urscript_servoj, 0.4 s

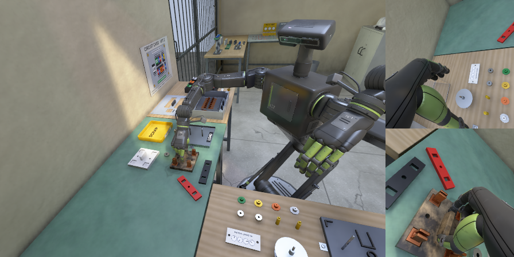R joints 87 33 -96 81 93 -45 -7, 581 -83 891, 1 0 -100, 61 80 0, 27, tips 15 19 125, 15 77 125, 6 45 63, -10 43 56, -22 42 51. L joints 105 85 -53 120 96 -104 35, 337 372 1171, 0 0 -100, -100 0 0, 96, tips 15 12 123, 21 -106 124, 4 -106 125, -13 -107 122, -28 -104 102. Torso joints 384. Base. Camera 737 584 1537, -25 -78 -58, -93 36 -8
servoj([1.5224, 0.5819, -1.6733, 1.4088, 1.6179, -0.7886, -0.1226]) # right
rq_move(183) # right
set_thumb([0.015, 0.019, 0.125]) # right
set_index([0.015, 0.077, 0.125]) # right
set_middle([0.006, 0.045, 0.063]) # right
set_ring([-0.010, 0.043, 0.056]) # right
set_little([-0.022, 0.042, 0.051]) # right
servoj([1.8333, 1.4870, -0.9327, 2.0996, 1.6748, -1.8072, 0.6152]) # left
rq_move(0) # left
set_thumb([0.015, 0.012, 0.123]) # left
set_index([0.021, -0.106, 0.124]) # left
set_middle([0.004, -0.106, 0.125]) # left
set_ring([-0.013, -0.107, 0.122]) # left
set_little([-0.028, -0.104, 0.102]) # left
set_torso([0.384])
set_base([0.000, 0.000, 0.0000])

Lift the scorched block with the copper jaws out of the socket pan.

servoj([1.5223, 0.5818, -1.6709, 1.4075, 1.6184, -0.7878, -0.1241]) # right
rq_move(217) # right
set_thumb([0.015, 0.017, 0.125]) # right
set_index([0.014, 0.078, 0.126]) # right
set_ring([-0.010, 0.043, 0.055]) # right
set_little([-0.021, 0.041, 0.051]) # right
set_base([0.000, 0.000, 0.0002])
